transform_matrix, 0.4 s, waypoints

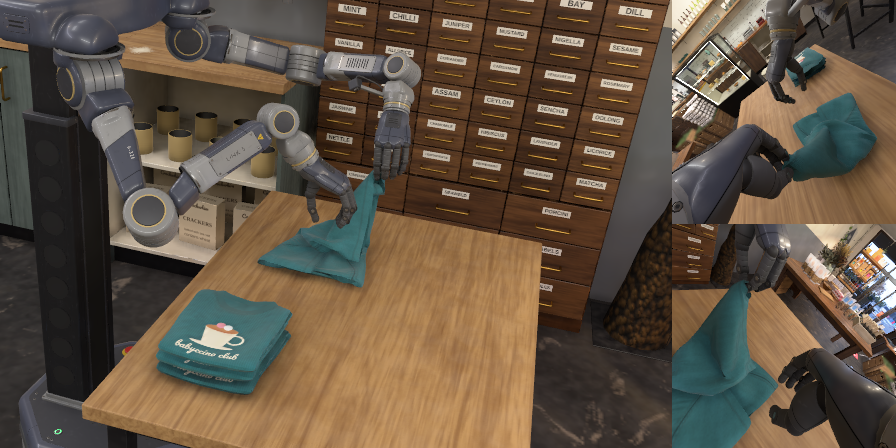R 537 -82 940, 0 0 -100, 94 34 0, 33, tips 15 23 124, 21 71 125, 4 71 125, -13 71 122, -28 74 109. L 600 117 976, 0 -1 -100, -13 99 -1, 0, tips 16 -43 122, 20 -58 126, 4 -54 124, -12 -52 122, -27 -53 109. Base. Camera 884 -1492 1642, -20 87 -44, 96 27 9
right matrix: -0.339 0.941 0.004 0.537 0.941 0.339 0.004 -0.082 0.003 0.005 -1.000 0.940; gripper: 0.033; thumb: 0.015 0.023 0.124; index: 0.021 0.071 0.125; middle: 0.004 0.071 0.125; ring: -0.013 0.071 0.122; little: -0.028 0.074 0.109
left matrix: -0.991 -0.134 -0.002 0.600 -0.134 0.991 -0.014 0.117 0.004 -0.014 -1.000 0.976; gripper: 0.000; thumb: 0.016 -0.043 0.122; index: 0.020 -0.058 0.126; middle: 0.004 -0.054 0.124; ring: -0.012 -0.052 0.122; little: -0.027 -0.053 0.109
base: 0.000 0.000 0.000

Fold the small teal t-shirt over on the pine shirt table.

right matrix: -0.212 0.977 0.015 0.583 0.977 0.212 0.006 -0.072 0.003 0.016 -1.000 0.916; ring: -0.013 0.072 0.122
left matrix: -0.982 -0.190 -0.003 0.599 -0.190 0.982 -0.016 0.136 0.006 -0.015 -1.000 0.977; thumb: 0.018 -0.059 0.115; index: 0.020 -0.045 0.121; middle: 0.004 -0.051 0.122; little: -0.027 -0.054 0.109
